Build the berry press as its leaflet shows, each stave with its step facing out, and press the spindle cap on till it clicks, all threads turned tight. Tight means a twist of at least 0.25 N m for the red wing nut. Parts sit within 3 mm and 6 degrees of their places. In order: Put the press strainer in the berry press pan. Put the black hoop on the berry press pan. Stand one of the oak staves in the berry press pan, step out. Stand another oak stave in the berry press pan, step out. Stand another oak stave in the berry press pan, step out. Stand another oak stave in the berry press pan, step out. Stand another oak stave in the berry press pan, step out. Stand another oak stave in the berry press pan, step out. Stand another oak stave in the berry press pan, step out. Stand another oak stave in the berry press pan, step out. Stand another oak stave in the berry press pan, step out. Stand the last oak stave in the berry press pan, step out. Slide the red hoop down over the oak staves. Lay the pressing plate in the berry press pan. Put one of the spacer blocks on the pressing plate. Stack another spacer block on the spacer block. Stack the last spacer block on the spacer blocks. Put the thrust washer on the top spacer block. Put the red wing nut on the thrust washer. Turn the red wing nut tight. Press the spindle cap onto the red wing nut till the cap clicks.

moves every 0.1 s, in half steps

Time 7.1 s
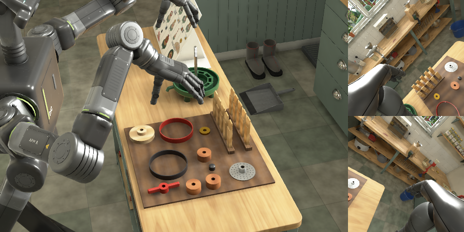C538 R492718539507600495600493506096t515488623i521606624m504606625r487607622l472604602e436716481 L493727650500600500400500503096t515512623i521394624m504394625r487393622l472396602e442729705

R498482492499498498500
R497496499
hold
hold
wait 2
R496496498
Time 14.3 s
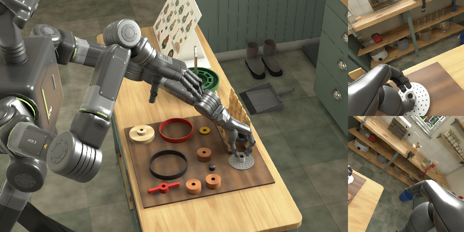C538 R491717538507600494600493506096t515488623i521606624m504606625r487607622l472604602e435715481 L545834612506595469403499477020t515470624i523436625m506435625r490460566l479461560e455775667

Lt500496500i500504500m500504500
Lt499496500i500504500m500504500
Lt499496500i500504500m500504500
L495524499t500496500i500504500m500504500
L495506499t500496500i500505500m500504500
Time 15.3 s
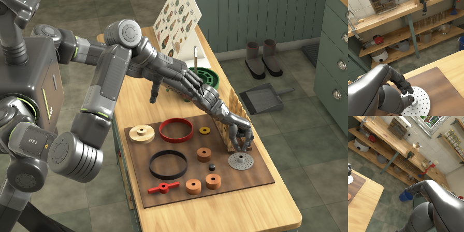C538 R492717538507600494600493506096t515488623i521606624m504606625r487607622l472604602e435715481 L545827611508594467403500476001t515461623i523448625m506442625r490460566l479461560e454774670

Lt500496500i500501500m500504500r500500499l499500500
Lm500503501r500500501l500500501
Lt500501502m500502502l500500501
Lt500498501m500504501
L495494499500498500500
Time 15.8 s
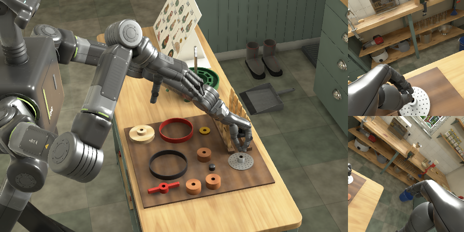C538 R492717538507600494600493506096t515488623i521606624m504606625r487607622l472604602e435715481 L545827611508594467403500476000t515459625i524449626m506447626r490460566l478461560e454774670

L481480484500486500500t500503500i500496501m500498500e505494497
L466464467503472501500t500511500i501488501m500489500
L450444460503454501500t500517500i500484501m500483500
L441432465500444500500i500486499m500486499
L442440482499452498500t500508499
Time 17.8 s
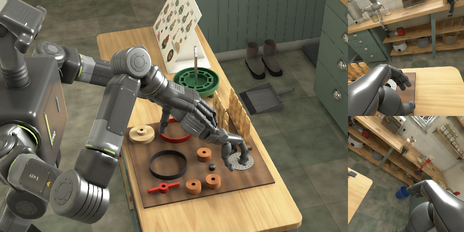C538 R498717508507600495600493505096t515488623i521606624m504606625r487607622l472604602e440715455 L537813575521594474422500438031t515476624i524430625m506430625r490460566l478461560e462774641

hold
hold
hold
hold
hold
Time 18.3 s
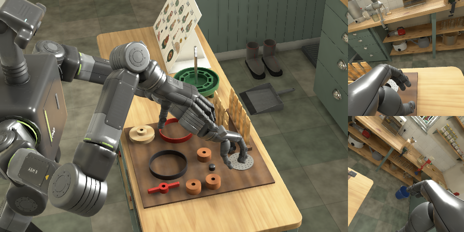C538 R497717511507600494600493505096t515488623i521606624m504606625r487607622l472604602e440715454 L537813577521594473422500438031t515476624i524430625m506430625r490460566l478461560e462774640

hold
hold
hold
hold
hold
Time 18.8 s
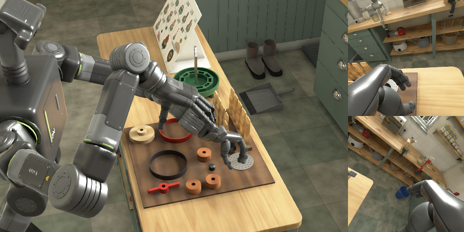C538 R497717511507600494600493505096t515488623i521606624m504606625r487607622l472604602e440715454 L537813577521594473422500438031t515476624i524430625m506430625r490460566l478461560e462774640

L495502519500488500500
L494510544500472500500
L503524571500452500500
L514536588500440500500
L523540591500434500500e501508478
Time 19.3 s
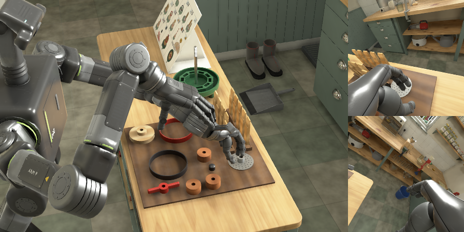C538 R497717510507600494600493505096t515488623i521606624m504606625r487607622l472604602e440715454 L539818592529594482448499415031t515476624i524430625m506430625r490460566l478461560e461777640

L525538588500432500500e506502468
L523532580502432499500e511498456
L517532574503434501500e510498452
L509534553502452499500e510498459
L503534531502472499500e504502467
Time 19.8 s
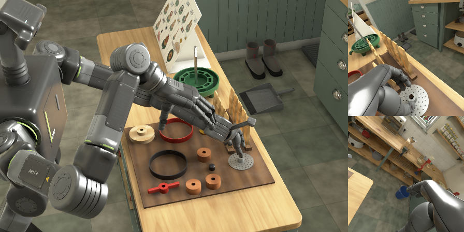C538 R498717510507600494600493505096t515488623i521606624m504606625r487607622l472604602e440715454 L544828609534594499496500400031t515476624i524430625m506430625r490460566l478461560e463777631

L501520513500488500500
L498506504500496500500
hold
hold
L499498503
hold
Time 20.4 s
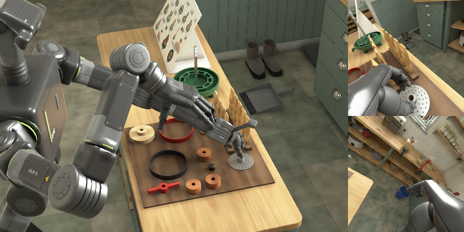C538 R497717510507600494600493505096t515488623i521606624m504606625r487607622l472604602e440715454 L544830610534594500500500400031t515476624i524430625m506430625r490460566l478461560e462778629

hold
L498512501t500495500i500505500m500504500
L500528500
L500538500i500505500m500504500
L500532500t500496500i500505500m500504500
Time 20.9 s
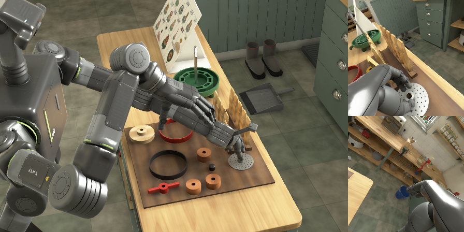C538 R498717510507600494600493505096t515488623i521606624m504606625r487607622l472604602e440715454 L545835610534594500500500400022t515471624i524435625m506434625r490460566l478461560e462779627

L499518503i500505500m500504500
Lt500502500i500505500m500504500
Lt500499500i499501500m500499500
Lt501492498i499503499m500502499r500500499l501500499
L498500501t502484496i499505498m500504498r500500497l501500497
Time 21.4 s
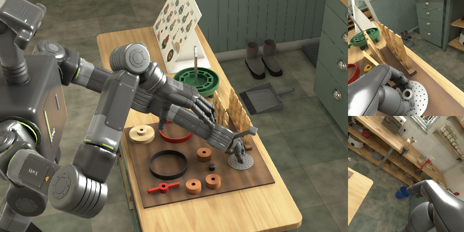C538 R498717510507600494600493505096t515488623i521606624m504606625r487607622l472604602e440715454 L545837610534594500500500400018t515470624i524438626m506437625r490460566l479461559e462779626

L498496501t502482494i499508497m500507497
L498478501t501484495r500500497l501500497
L498458501t501484495i498509497m500508497r500500497l501500497
L498446501t501487497i498508498m500507498r500500497
L498450504t501489497i499507498m500506498r500500497l500500498
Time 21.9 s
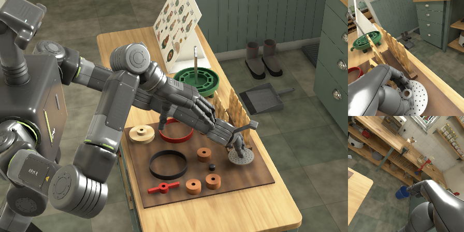C538 R498717510507600494600493505096t515488623i521606624m504606625r487607622l472604602e440715454 L545830610534594500500500400016t514469624i524439626m507437625r490460561l479461555e462778628

L497468502t502487496m499507497r500500497l500500498
Lt502485495i499508497
Lt502484495i498508497m499508497r500499498l500499498
hold
hold
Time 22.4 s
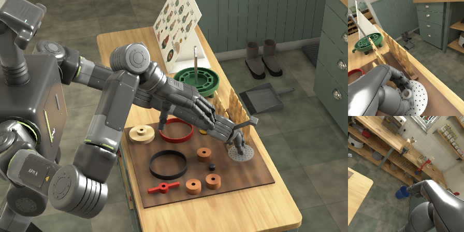C538 R498717510507600494600493505096t515488623i521606624m504606625r487607622l472604602e440715454 L545827610534594500500500400016t514469624i524439625m506437625r491459557l479460552e463777629

L499468503r499499499l500499499
L499438505
L500410512497502499500e514466531
L500404519498506501500r500498499l500499500e513462537
L502396538501510502500e509458549
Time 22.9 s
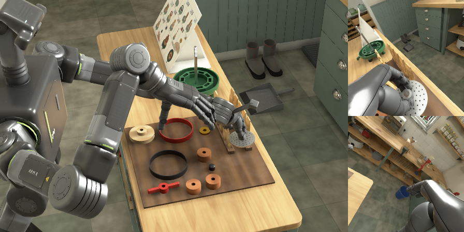C538 R498717510507600494600493505096t515488623i521606624m504606625r487607622l472604602e440715454 L545810613534594499497500400016t514469624i524439625m505437625r490458556l478458551e465772634

L502398557499514503500e503458562
L498416588499518503500e489466586
L492432613499522503500e473474606
L478450626499522503500e458482615
L467456626499520503500
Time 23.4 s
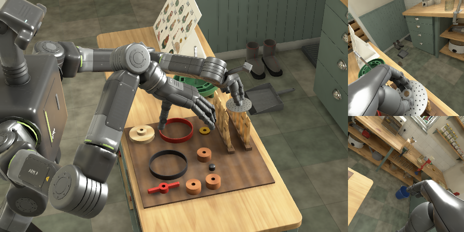C538 R498717511507600494600493505096t515488623i521606624m504606625r487607622l472604602e440715454 L543792637531595493480499402016t514469624i524439625m505437625r490457556l478458551e460764657

L456464623501518502500
L452466621501516502500
L448470618501514502500
L448470618500512500500e421476586
L448472618500512500500e418468581
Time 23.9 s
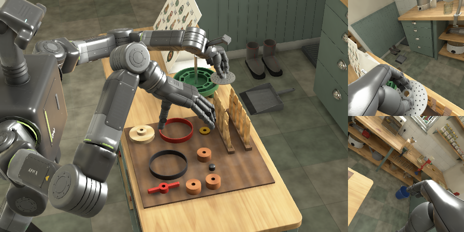C538 R498717511507600494600493505096t515488623i521606624m504606625r487607622l472604602e440715454 L531785668529595490468500405016t514469624i524439625m505437625r490457556l478458551e443760682

L449474616501512502500
L449478613501512502500
L453480611500514500500
L453484608500514500500
L456486604500514500500
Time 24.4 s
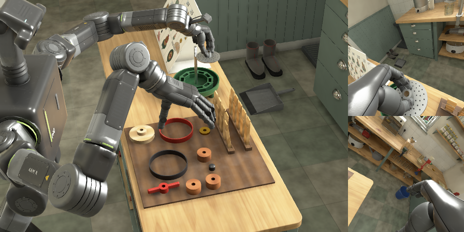C538 R497717511507600494600493505096t515488623i521606624m504606625r487607622l472604602e440715454 L520781696527595487457499410016t514469624i524439625m505437625r490457556l478458551e422752697

L458490600503512501500
L461492597503512501500
L463496588502512499500
L466500579502510499500
L475514555500508500500
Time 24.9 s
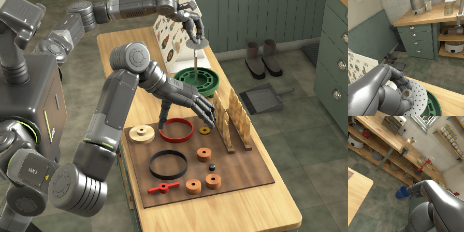C538 R497717511507600494600493505096t515488623i521606624m504606625r487607622l472604602e440715454 L511781719525596485448500415016t514469624i524439625m505437625r490457556l478458551e407745702

L485524530500504500500
L495518508
L497506499
hold
hold
L499496498
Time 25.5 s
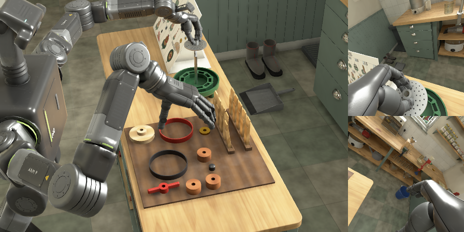C538 R498717511507600494600493505096t515488623i521606624m504606625r487607622l472604602e440715454 L510784721525596485447500415016t514469624i524439625m505437625r490457556l478458551e405744703

L499498498
L500500496502500499500
L500502496
L498506497
L498508497
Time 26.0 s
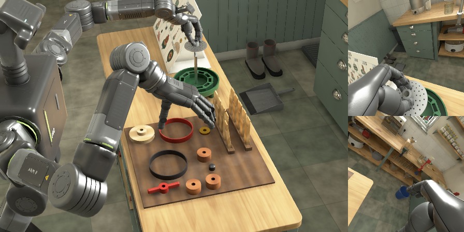C538 R497717511507600494600493505096t515488623i521606624m504606625r487607622l472604602e440715454 L510786721525596485447501415016t514469624i524439625m505437625r490457556l478458551e405744703

L498508497
L499508498
L499510498
L499510498
L498508497
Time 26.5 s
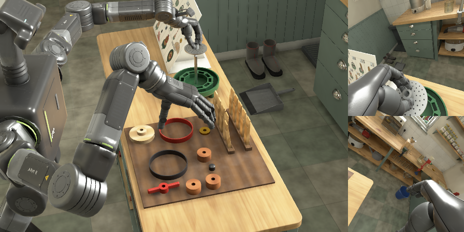C538 R497717511507600494600493505096t515488623i521606624m504606625r487607622l472604602e440715454 L510789721525596485447501415016t514469624i524439625m505437625r490457556l478458551e405745703

L498508497
L497508499
L497508499
L499508498
L498508497
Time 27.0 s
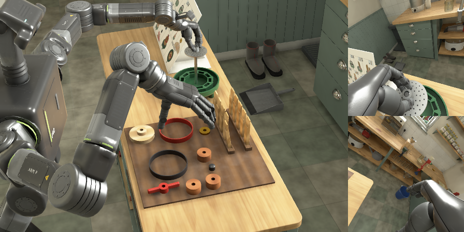C538 R497717511507600494600493505096t515488623i521606624m504606625r487607622l472604602e440715454 L510792721525596485447501415016t514469624i524439625m505437625r490457556l478458551e405745703

L498508497
L499508498
L499510498
L499510498
L497510499
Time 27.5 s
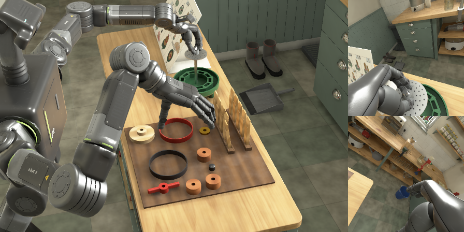C538 R497717511507600494600493505096t515488623i521606624m504606625r487607622l472604602e440715454 L510795721525596485447501415016t514469624i524439625m505437625r490457556l478458551e405746703

L499508498
L498508497
L498508497
L499510498
L497510499i499506498m500509496
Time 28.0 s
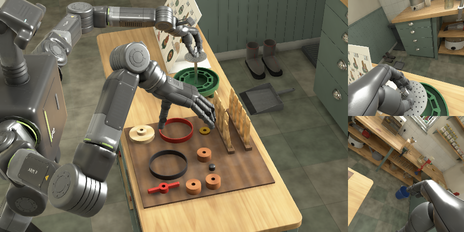C538 R497717511507600494600493505096t515488623i521606624m504606625r487607622l472604602e440715454 L510798721525596485447501415015t515468624i524440625m505437625r490457556l478458551e405746703

hold
L499500498
L499496498
hold
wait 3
L498496497
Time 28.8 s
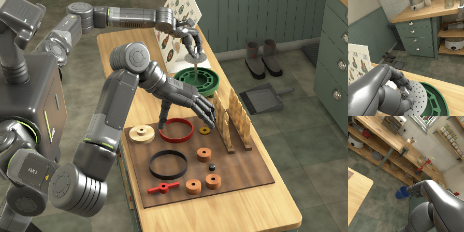C538 R497717511507600494600493505096t515488623i521606624m504606625r487607622l472604602e440715454 L510799721525596485447501415015t515468624i524440625m506437625r490457556l478458551e405746703

L499496494
hold
hold
L498518497
L498542497
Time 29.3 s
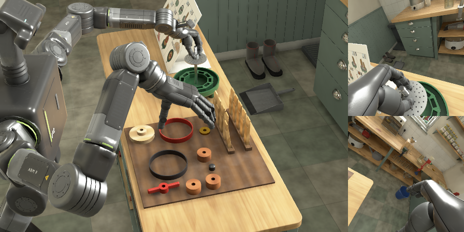C538 R497717511507600494600493505096t515488623i521606624m504606625r487607622l472604602e440715454 L510800721525596485447501415015t515468624i524440625m506437625r490457556l478458551e405747703

L498564497
L499572498
L497574499e509518495
L496572498t500485495e513520494
L498570497
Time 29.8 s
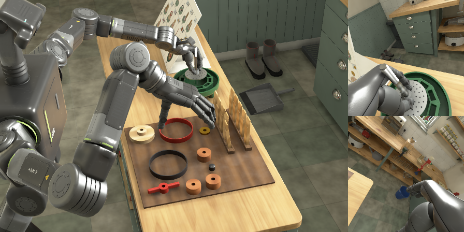C538 R498717511507600494600493505096t515488623i521606624m504606625r487607622l472604602e440715454 L510818721525596485447501415015t515468624i524440625m506437625r490457556l478458551e408751701

L496570498
L497550499
L497528499
L497510499
hold
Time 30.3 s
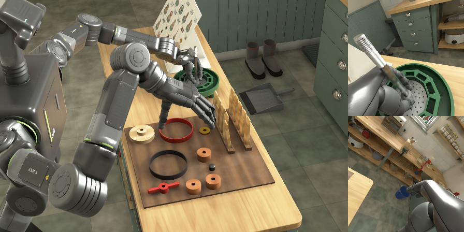C538 R498717511507600494600493505096t515488623i521606624m504606625r487607622l472604602e440715454 L510830721525596485447501415015t514468624i524440625m506437625r490457556l478458551e410757700

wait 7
Lt500493498i499503499m500505498
Lt500499500i500501500m500501500
Lt500501500i500499500m500499500
Lt500501500i500498500m500498500
Lt500502500i500498500m500498500
Lt500502500i500497500m500497500
Lt500509500i500490500m500492500r500502503l501502502
Lt500509500i500489500m500492500r500503504l500501503
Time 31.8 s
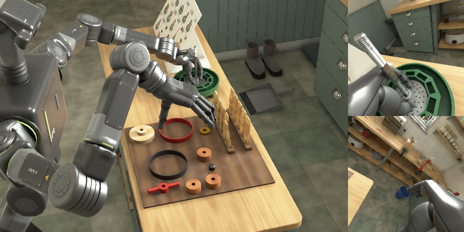C538 R497717511507600494600493505096t515488623i521606624m504606625r487607622l472604602e440715454 L510830721525596485447501415030t514476624i524432625m506430625r490458558l478459552e410757700

Lr500502506l500502506
Lt501503500l500500504
Lm501499500l500500502
Li500499500r500500502l500500502
L489488505r500500502
L472470515r500500502
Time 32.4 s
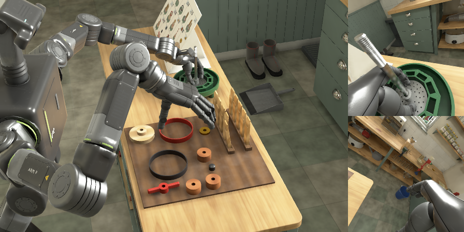C538 R498717511507600494600493505096t515488623i521606624m504606625r487607622l472604602e440715454 L509830721525596485447501415040t515480624i524426625m507426625r490460564l478460558e410756700

L446456512r500500502l501500501
L421452497499502505500
L412460460500512512500
L422470419501528513500l500501501
L443482383501544509500
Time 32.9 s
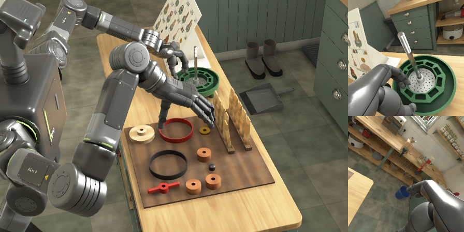C538 R497717511507600494600493505096t515488623i521606624m504606625r487607622l472604602e440715454 L492820716519597484440499420040t515480624i524426625m507426625r490460566l479461559e397739704

L465486366499556505500
L482488359498562504500
L493488359499566503500
L497490357498566501500
L501492359498564501500
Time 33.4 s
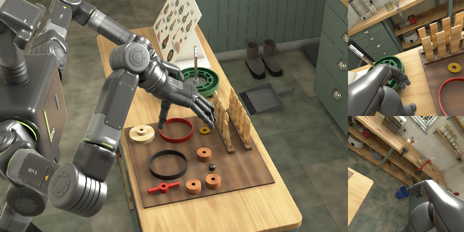C538 R497717511507600494600493505096t515488623i521606624m504606625r487607622l472604602e440715454 L486818682506597478408496460040t515480624i524426625m507426625r490460566l478461560e394734704

L499496360497562499500
L497500364497560499500
L494506368496558498500
L496510371495554499500
L493516378495550499500
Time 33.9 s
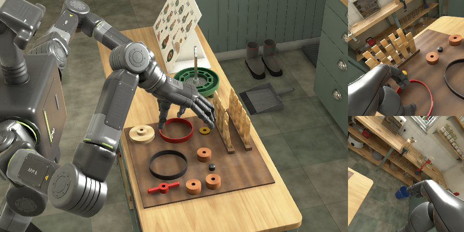C538 R497717511507600494600493505096t515488623i521606624m504606625r487607622l472604602e440715454 L485819648494597476401497511040t515480624i524426625m507426625r490460566l478461560e401746703

L492520379495546499500e548566482
L491524386495542499500
L491530389493540500500
L489534397493536500500
L487534402495534499500
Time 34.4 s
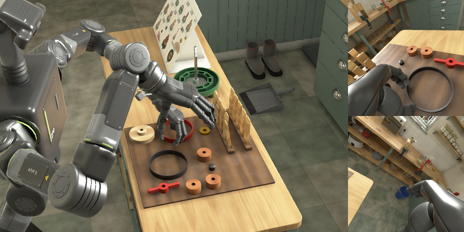C538 R497717511507600494600493505096t515488623i521606624m504606625r487607622l472604602e440715454 L482826620485596475411498546040t515480624i524426625m507426625r490460566l478461560e413763697

L490532419496528500500
L493536443496520500500
L496528470497510499500
L495516489
hold
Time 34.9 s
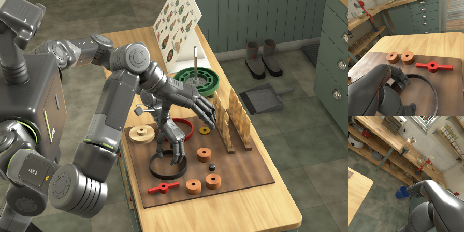C538 R498717511507600494600493505096t515488623i521606624m504606625r487607622l472604602e440715454 L481833607482595475419500559040t515480624i524426625m507426625r490460566l478461560e419773691

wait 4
L500498500
hold
hold
hold
Lt500502500i500497500m500499500
Lt500515501i500482499m500490500r500500506l501500501
Lt500535497i499465494m499472497r498493527l501500515
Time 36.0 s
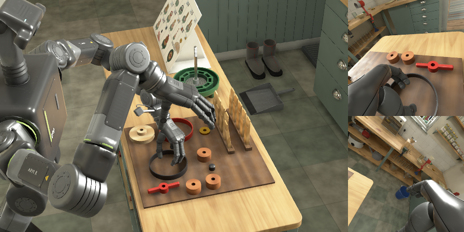C538 R497717511507600494600493505096t515488623i521606624m504606625r487607622l472604602e440715454 L481834607482595475419500559048t515485625i524420625m507423625r490460567l479461560e419773691

Lt498544489i497458487m498456489r495456547l497479540
Lt498538483i497465484m498460486r499422535l490440539
Lt499522486i498479487m498476489r500422509l490418507
Lt502510492m499487492r499458494l493439486
Lr500484493l499473483
